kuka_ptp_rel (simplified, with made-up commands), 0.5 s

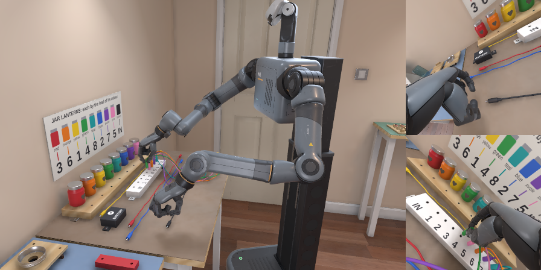R joints 41 37 -62 93 16 -73 78, 629 -105 93, 2 -3 -100, 98 -20 3, 0, tips 25 45 121, 25 64 124, 6 44 75, -13 40 66. L joints 4 32 -15 102 18 -61 24, 568 308 59, 0 0 -100, -100 -2 0, 8, tips 17 -29 107, 26 -64 108, 6 -43 75, -13 -40 66. Torso joints 733. Base. Camera 597 1139 617, -17 -93 -31, -98 17 1

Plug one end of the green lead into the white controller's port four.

R: PTP_REL {A1 0.27, A2 0.01, A3 -1.97, A4 -1.39, A5 -1.36, A6 1.53, A7 1.63}
L: PTP_REL {A1 0.03, A2 0.07, A3 0.07, A4 0.19, A5 0.09, A6 -0.21, A7 0.01}
L: GRIP(7.9)
SET_torso({t1 -1.5})
